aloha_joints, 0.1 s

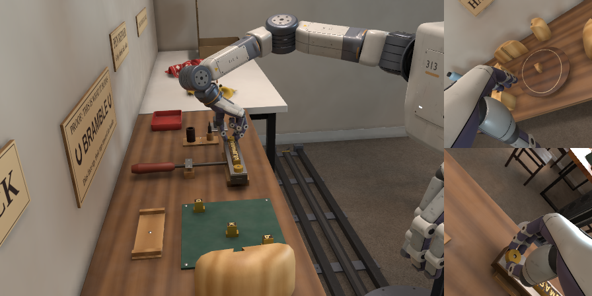R joints 100 50 -116 75 -67 110 19, 491 -403 69, 0 0 -100, -100 -4 0, 17, tips 15 30 124, 24 62 125, 6 63 125, -10 42 56, -22 42 51. L joints 55 72 -18 113 74 -97 28, 490 400 271, 0 0 -100, -100 0 0, 96, tips 15 12 123, 21 -106 124, 4 -106 125, -13 -107 122, -28 -104 102. Torso joints 594. Base. Camera 818 654 539, -25 -87 -42, -96 29 -3
[0.953, 1.248, -0.315, 1.972, 1.289, -1.696, 0.483, 1.00, 0.015, 0.012, 0.123, 0.021, -0.106, 0.124, 0.004, -0.106, 0.125, -0.013, -0.107, 0.122, -0.028, -0.104, 0.102, 1.752, 0.880, -2.029, 1.300, -1.168, 1.913, 0.333, 0.18, 0.015, 0.030, 0.124, 0.024, 0.062, 0.125, 0.006, 0.063, 0.125, -0.010, 0.042, 0.056, -0.022, 0.042, 0.051, 0.594, 0.000, 0.000, 0.000]

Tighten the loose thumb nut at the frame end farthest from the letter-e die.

[0.956, 1.246, -0.316, 1.970, 1.289, -1.698, 0.482, 1.00, 0.015, 0.012, 0.123, 0.021, -0.106, 0.124, 0.004, -0.106, 0.125, -0.013, -0.107, 0.122, -0.028, -0.104, 0.102, 1.749, 0.951, -2.030, 1.225, -0.935, 1.792, 0.741, 0.02, 0.017, 0.044, 0.120, 0.023, 0.055, 0.123, 0.006, 0.057, 0.122, -0.010, 0.043, 0.056, -0.021, 0.041, 0.051, 0.593, 0.000, 0.000, 0.000]
